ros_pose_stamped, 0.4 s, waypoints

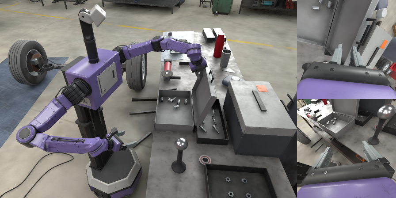R 398 -259 1060, 36 82 -44, 92 -40 -1, 94. L 657 255 1219, 24 32 -92, 80 47 37, 29. Camera 829 -882 1933, -34 70 -63, 91 41 -3
right_pose: {position: {x: 0.3975, y: -0.2589, z: 1.0596}, orientation: {x: -0.712, y: -0.462, z: -0.440, w: 0.291}}
right_gripper: {position: 0.0940}
left_pose: {position: {x: 0.6572, y: 0.2551, z: 1.2188}, orientation: {x: 0.475, y: 0.855, z: 0.203, w: 0.028}}
left_gripper: {position: 0.0292}

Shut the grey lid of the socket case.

right_pose: {position: {x: 0.3975, y: -0.2590, z: 1.0597}, orientation: {x: -0.713, y: -0.462, z: -0.440, w: 0.291}}
left_pose: {position: {x: 0.6926, y: 0.3057, z: 1.2372}, orientation: {x: 0.504, y: 0.799, z: 0.328, w: -0.013}}
